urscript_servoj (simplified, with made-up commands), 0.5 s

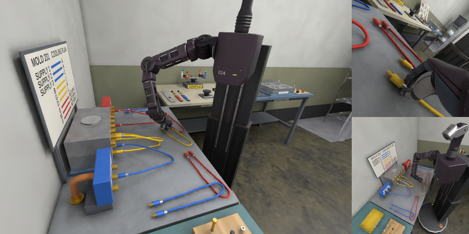R joints 48 62 -116 95 -90 62 45, 158 -324 14, -8 -9 -99, -98 21 6, 8, tips 13 23 106, 20 45 106, 6 41 106, -8 34 55, -18 33 50. Torso joints 840. Base. Camera 909 234 572, -76 -49 -44, -57 82 7
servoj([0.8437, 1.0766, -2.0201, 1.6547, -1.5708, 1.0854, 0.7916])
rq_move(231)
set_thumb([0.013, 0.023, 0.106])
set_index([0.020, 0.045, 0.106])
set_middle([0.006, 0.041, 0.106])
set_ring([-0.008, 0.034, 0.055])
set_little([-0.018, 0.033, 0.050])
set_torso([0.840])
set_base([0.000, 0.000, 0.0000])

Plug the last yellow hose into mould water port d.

servoj([0.8385, 1.0692, -2.0206, 1.6419, -1.5644, 1.0854, 0.7842])
rq_move(254)
set_thumb([0.015, 0.055, 0.094])
set_index([0.017, 0.031, 0.100])
set_middle([0.004, 0.030, 0.099])
set_ring([-0.008, 0.034, 0.052])
set_little([-0.017, 0.033, 0.047])
set_base([0.000, 0.000, 0.0003])
